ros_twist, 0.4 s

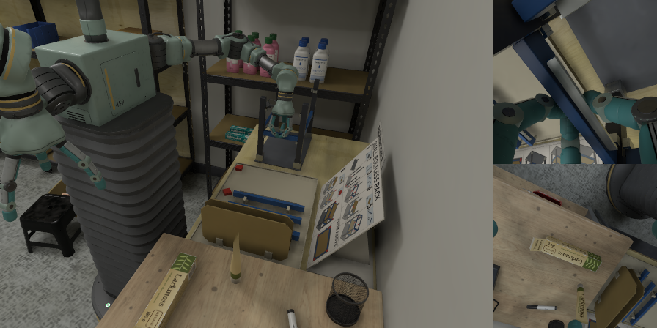R 307 -438 418, 0 0 -100, 0 100 0, 142, tips 0 -82 147, 71 41 147, -71 41 147. L 503 393 150, 4 -26 -97, -6 96 -26, 8, tips 0 15 144, 6 -9 141, -6 -9 141. Base. Camera 797 -715 781, -31 77 -57, 92 39 3

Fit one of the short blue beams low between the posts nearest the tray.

right_twist: {linear: {x: 0.000, y: 0.000, z: 0.000}, angular: {x: 0.00, y: 0.00, z: 0.00}}
right_gripper: {position: 0.142}
right_thumb: {thumb_x: 0.000, thumb_y: 0.000, thumb_z: 0.000}
right_index: {index_x: 0.000, index_y: 0.000, index_z: 0.000}
right_middle: {middle_x: 0.000, middle_y: 0.000, middle_z: 0.000}
left_twist: {linear: {x: 0.000, y: 0.000, z: -0.003}, angular: {x: 0.00, y: 0.00, z: 0.00}}
left_gripper: {position: 0.031}
left_thumb: {thumb_x: 0.000, thumb_y: 0.074, thumb_z: 0.030}
left_index: {index_x: 0.075, index_y: -0.049, index_z: 0.038}
left_middle: {middle_x: -0.075, middle_y: -0.049, middle_z: 0.038}
cmd_vel: {linear: {x: 0.000, y: 0.000}, angular: {z: 0.000}}
